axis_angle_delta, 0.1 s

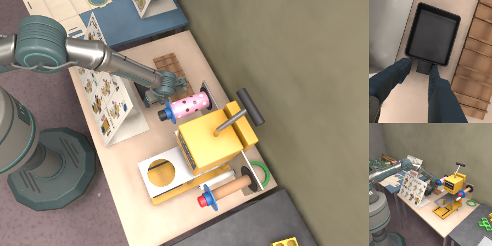R 651 -260 778, 4 28 -96, 98 -18 -1, 43. Base. Camera 394 -692 1763, 27 26 -93, 80 -59 7

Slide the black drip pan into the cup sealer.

position: -0.1 0.0 -0.1; rotation: -0.40 -0.88 -0.25 0.1
base: 0.0 0.0 0.0
